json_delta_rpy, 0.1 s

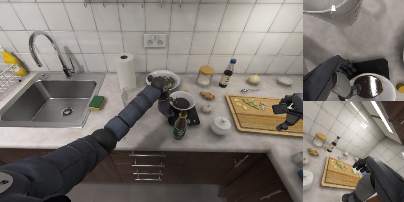R 559 -298 262, 36 -6 -93, 92 -16 37, 80, tips 15 -1 124, 21 94 125, 4 95 125, -13 95 122, -27 96 107. L 671 85 62, 61 -56 -56, 41 -38 83, 36, tips 15 -21 124, 21 -73 125, 4 -73 125, -12 -73 122, -27 -75 109. Base. Head 18 45. Camera 127 25 636, 67 22 -71, 32 -95 0

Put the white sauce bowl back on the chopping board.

{"left": {"grip": 0.30, "thumb": {"thumb_x": 0.0, "thumb_y": -2.1, "thumb_z": 0.0}, "index": {"index_x": 0.0, "index_y": 2.1, "index_z": 0.0}, "middle": {"middle_x": 0.0, "middle_y": 2.0, "middle_z": 0.0}, "ring": {"ring_x": 0.0, "ring_y": 2.1, "ring_z": 0.0}, "little": {"little_x": 0.0, "little_y": 2.1, "little_z": 0.0}}}
